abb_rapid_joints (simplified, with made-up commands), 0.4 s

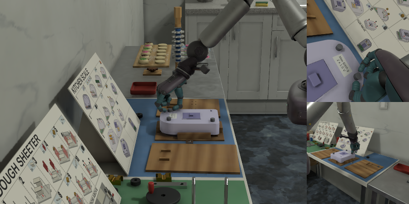R joints 31 47 47 107 -25 9 -24, 553 136 55, 3 3 -100, 70 71 4, 12, tips 17 28 106, 17 66 108, 6 43 73, -10 40 65, -22 40 57. Torso joints 638. Base. Camera 60 1636 641, 33 -89 -33, -94 -34 -2
MoveAbsJ [30.5,46.6,46.9,106.7,-25.2,8.9,-24.4], v10, fine, tool0;
g_MoveTo 12.2;
Set_thumb [17.5,27.6,106.4];
Set_index [17.3,66.3,107.9];
Set_middle [6.0,43.3,73.2];
Set_ring [-9.6,40.3,64.9];
Set_little [-22.0,39.8,56.6];
Set_torso [638.0];
Set_base [0.0,0.0,0.0];

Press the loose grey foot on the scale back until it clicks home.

MoveAbsJ [31.0,45.2,48.4,106.0,-24.4,10.9,-24.1], v40, fine, tool0;
g_MoveTo 12.0;
Set_thumb [17.5,28.1,106.4];
Set_index [17.1,66.2,107.9];
Set_middle [5.8,43.4,73.4];
Set_ring [-9.7,40.4,65.6];
Set_little [-21.0,39.8,58.4];
